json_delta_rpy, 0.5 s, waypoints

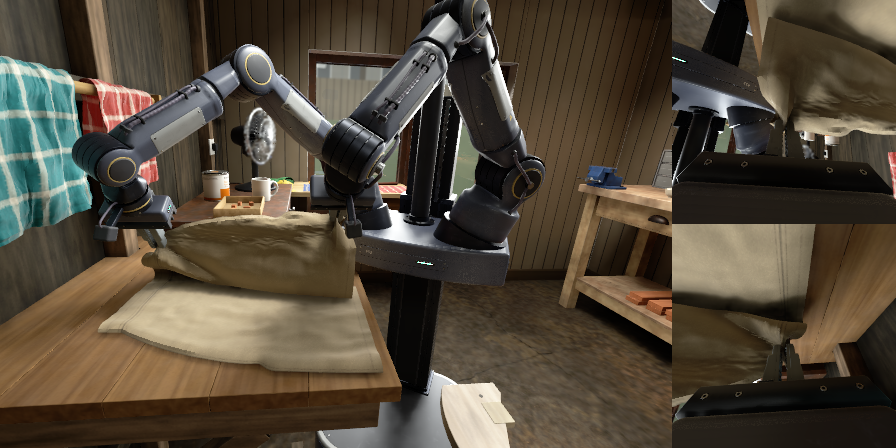R 471 -452 918, -49 -30 -82, 53 -85 0, 6. L 316 -108 993, -67 -41 -62, 52 -85 0, 4. Base. Camera 877 153 1156, -87 -40 -28, -43 90 4

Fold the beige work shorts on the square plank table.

{"right": {"position": {"x": 10.4, "y": 6.5, "z": -5.0}, "rotation": {"roll": 0.0, "pitch": 0.0, "yaw": 0.1}, "grip": 0.07}, "left": {"position": {"x": 16.8, "y": 9.4, "z": -15.0}, "grip": 0.00}, "base": {"forward": -0.5, "left": -0.5, "turn_left": 0.0}}
